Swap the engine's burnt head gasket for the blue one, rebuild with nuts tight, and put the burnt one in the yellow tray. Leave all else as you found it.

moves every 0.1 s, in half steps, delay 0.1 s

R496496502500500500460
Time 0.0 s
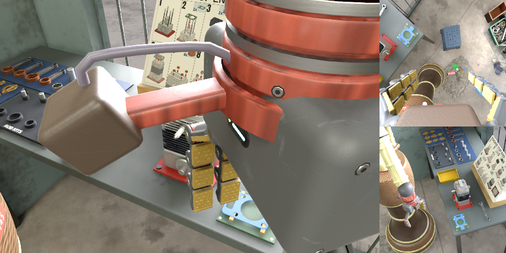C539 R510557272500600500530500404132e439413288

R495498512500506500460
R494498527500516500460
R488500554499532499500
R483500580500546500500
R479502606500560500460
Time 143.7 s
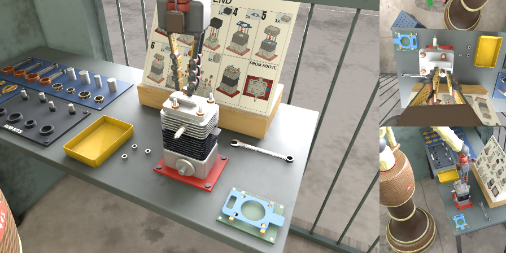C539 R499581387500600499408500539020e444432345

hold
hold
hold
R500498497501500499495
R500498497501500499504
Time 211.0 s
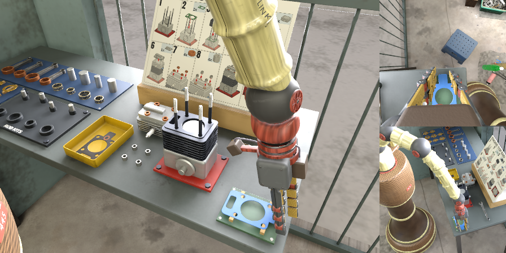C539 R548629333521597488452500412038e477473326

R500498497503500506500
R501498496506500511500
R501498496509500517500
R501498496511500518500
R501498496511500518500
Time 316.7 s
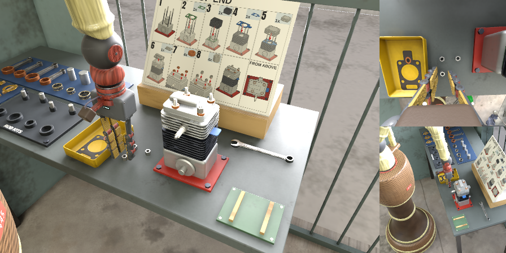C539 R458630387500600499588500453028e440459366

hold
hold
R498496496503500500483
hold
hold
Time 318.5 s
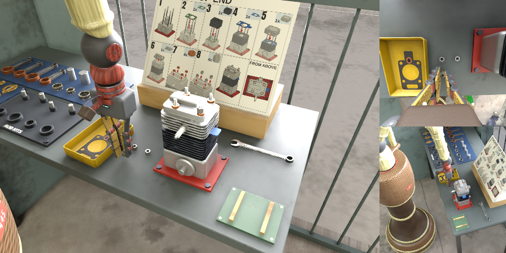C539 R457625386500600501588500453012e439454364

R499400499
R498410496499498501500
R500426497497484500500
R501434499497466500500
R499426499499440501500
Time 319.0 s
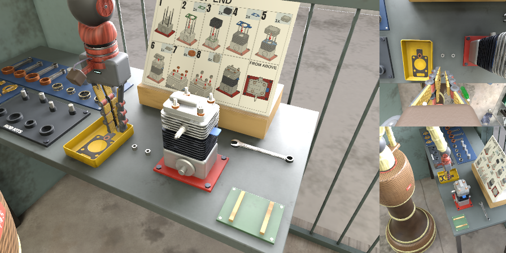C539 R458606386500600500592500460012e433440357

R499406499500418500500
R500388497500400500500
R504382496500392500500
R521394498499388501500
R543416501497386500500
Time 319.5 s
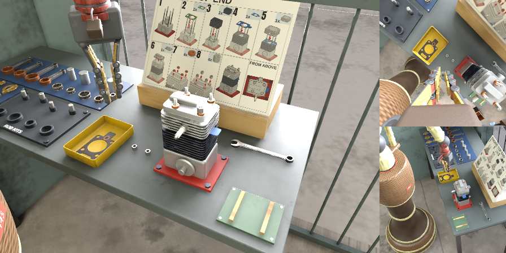C539 R458581386500600501594499535012e424423346

R574448503497386500500
R599472504500386500500
R616490501500386500500
R619496501501388499500
R609496500500400497500
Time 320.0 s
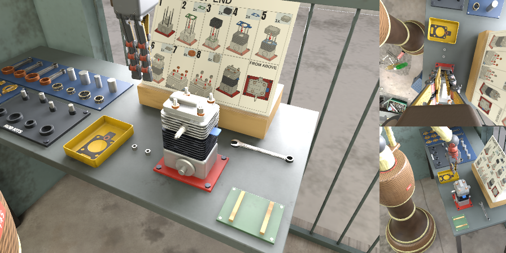C539 R480572387499600500523500597012e430421342

R591498499501414496500
R564504499501438496500
R540514498500458497500
R520522499500478497500
R508524500501490499500
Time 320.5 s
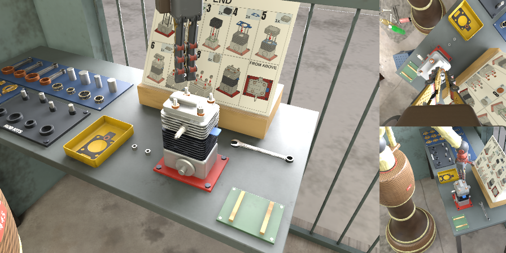C539 R498574387499600500465500594012e441427343

R501514499
R498504496
hold
hold
hold
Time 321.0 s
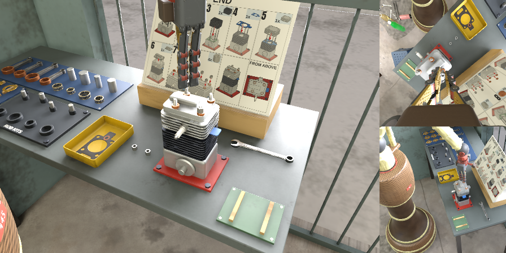C539 R499577388500600500463500593012e443429344

hold
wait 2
R498500496
R498504496
R498508496
R498508496
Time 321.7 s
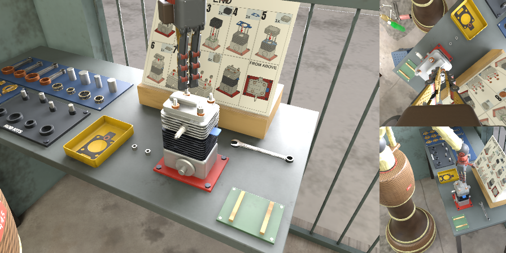C539 R499578387500600500463500593012e443430344

R497508497
R497506497
R500504497
R500500497
hold
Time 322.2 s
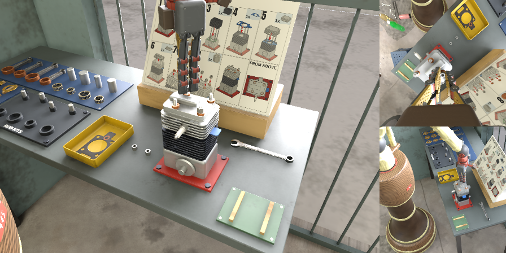C539 R499581388500600500463500593012e444431345

R498498496
hold
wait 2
R498498496500546500500
R498498496500592500500
R498498496500620500500
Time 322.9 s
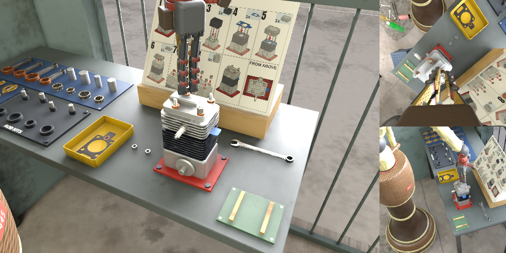C539 R499581388500600500472499596012e444432345

R498498496500622500500
R498498496499624501500
R498498496499622501500
R500498494500622500500
R500498494500622500500
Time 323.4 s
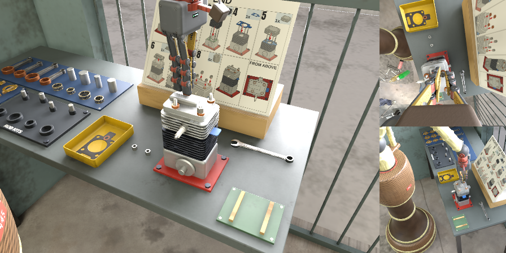C539 R499581388500600500569500573012e444432345

R500498494500624500500
R498498496500624500500
R498498496500624500500
R497498494500622500500
R497498494500622500500
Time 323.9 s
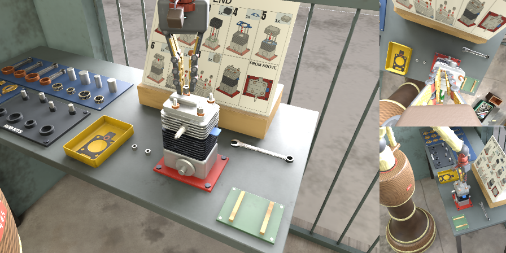C539 R499581388500600500597500476012e444432345

R497498494501622501500
R497498494501624501500
R496498496500624500500
R496498496499622501500
R497498497501622501500
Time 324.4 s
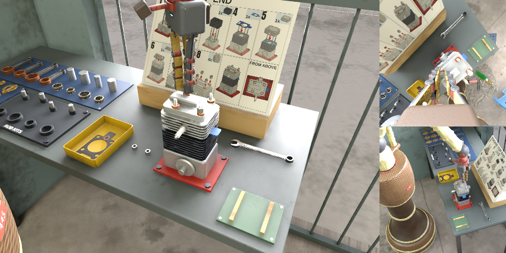C539 R499581388501600500527500404012e444432345

R497498497501622501500
R497498497500622500500
R497498497500622500500
R497498497500622500500
R497498497500622500500
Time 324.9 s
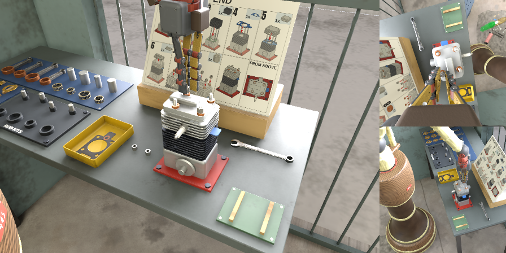C539 R499581388500600500430500429012e445432345

R499496499500622500500
R499496499500622500500
R499496499500614500510
R499496499501576499508
hold
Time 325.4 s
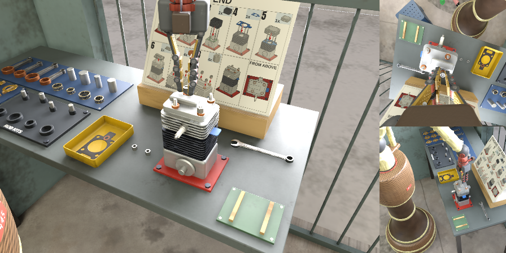C539 R499581388500600499403500524012e445432346

R499496499500506500500
hold
hold
R500496497501492499500
R498496496501452499500
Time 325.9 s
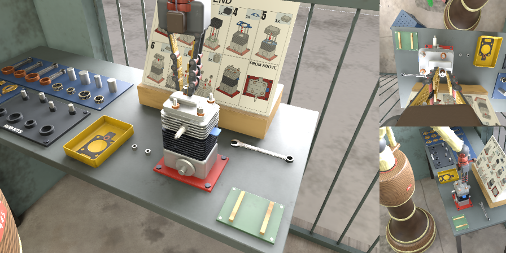C539 R499581388500600499408500538020e445432346

R497496497500406500500
R497496497500378500500
R499496499500374500500
R498498496500374500500
R498498496500374500500
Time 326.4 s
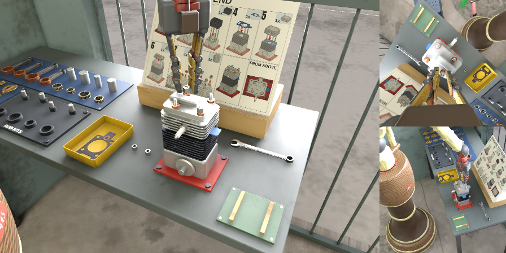C539 R499581388500600500406500465020e444432345

R498496496500374500500
R499496499500374500500
R499496499500374500500
R499496499500374500500
R498496496500374500500
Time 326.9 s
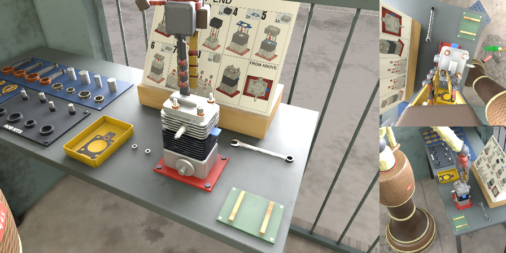C539 R499581388500600500498500400020e444432345

R498496496500374500500
R498496496500372500500
R500496497500372500500
R499496499500374500500
R499496499500374500500
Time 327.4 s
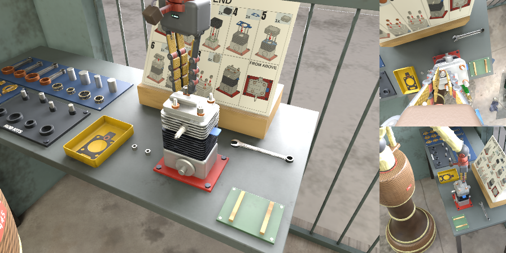C539 R499581388500600500582500443020e445432345

R499496499501374499500
R498496496501374499500
R498496496501374499500
R498496496500374500500
R499496499500374500500
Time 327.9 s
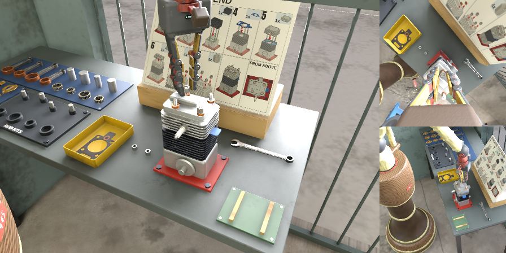C539 R499581388500600500589500547020e444432345

R499496499500374500500
R499496499501374499500
R498496496501382499500
R498496496500422500500
R498496496500466500500
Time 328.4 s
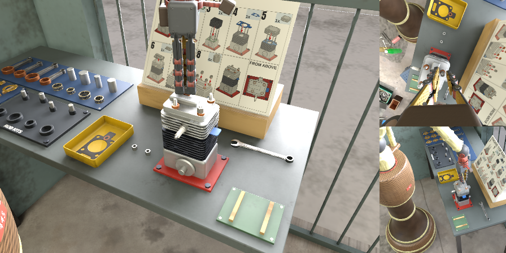C539 R499581388500600500501500600020e444432345

hold
hold
hold
R499496499500500500488
hold
hold
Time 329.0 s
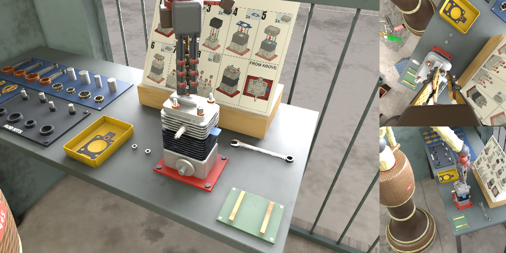C539 R499581388500600500486500599020e444432345

hold
hold
hold
hold
hold
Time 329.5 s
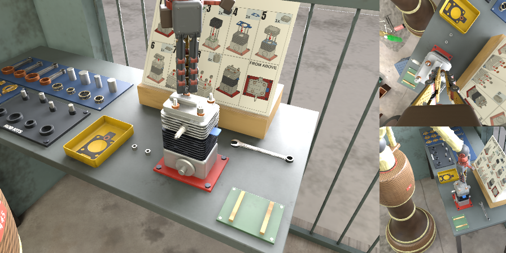C539 R499581388500600500486500599011e445432345

R497496497500526500500
R498496496500574500500
R498496496500610500500
R497496497500624500500
R497496497500626500500
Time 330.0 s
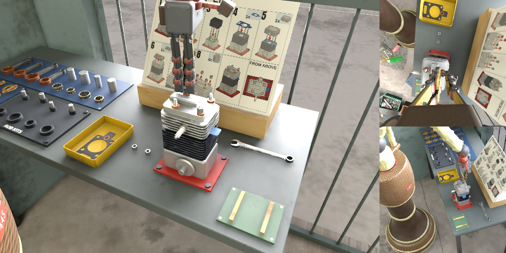C539 R499581388500600500538500592011e444432345

R497496497500626500500
R497496497500626500500
R497496497500626500500
R497496497500626500500
R497496497500626500500
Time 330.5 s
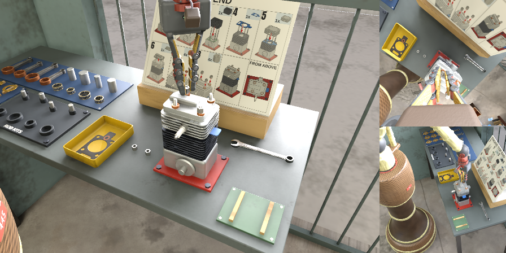C539 R499581388500600500600500509011e444432345

R497496497501628501500
R497496497501628501500
R497496497500626500500
R497496497500626500500
R499496499500626500500
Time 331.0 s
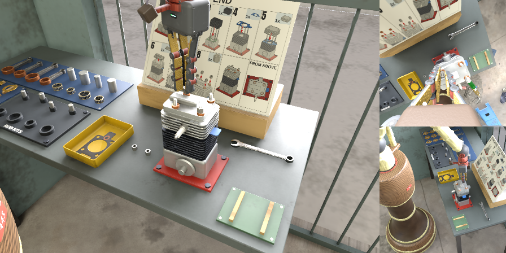C539 R499581388500600500554500416011e444432345

R499496499500626500500
R499496499501626499500
R499498499501628499500
R499498499501628499500
R499498499501626501500
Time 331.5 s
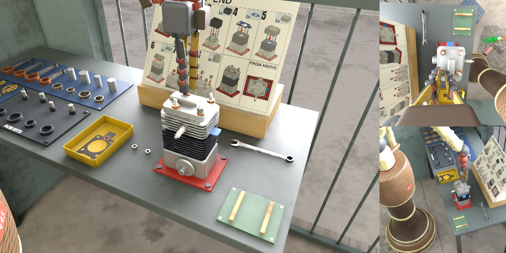C539 R499581388500600499450499414011e444432346

R499498499501626499500
R499498499501626499500
R499498499501626499500
R500498497500626500500
R500498497500600500510
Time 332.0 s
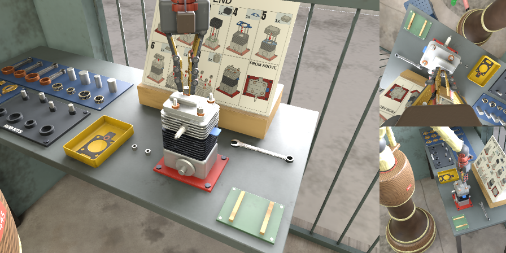C539 R499581388500600500400500504011e445432346

R500496497500554500509
hold
R500496497501502499500
R497498497
hold
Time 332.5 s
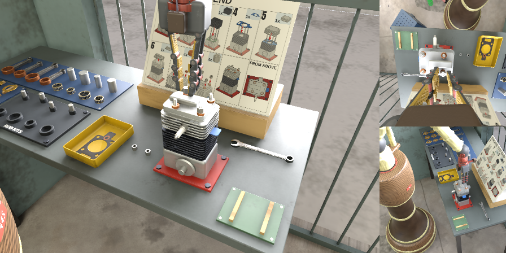C539 R499581388500600500408500538020e445432346

R497496497500474500500
R500496497500426500500
R500496497500390500500
R498496496500376500500
R497496497500374500500
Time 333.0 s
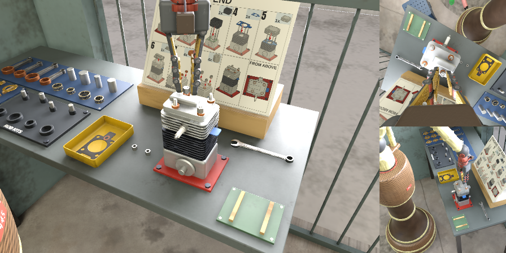C539 R499581388500600500401500487020e445432345

R497496497500372500500
R497496497500374500500
R500496497500374500500
R500496497500374500500
R498496496500374500500
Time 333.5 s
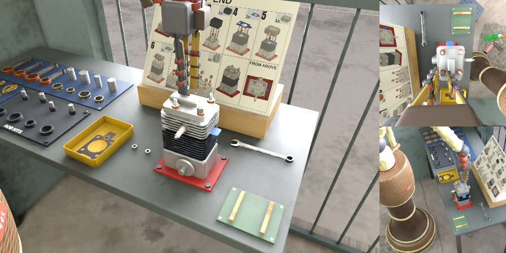C539 R499581388500600500466500406020e444432345

R497496497500374500500
R497496497500374500500
R499496499500374500500
R500496497500374500500
R500496497500372500500
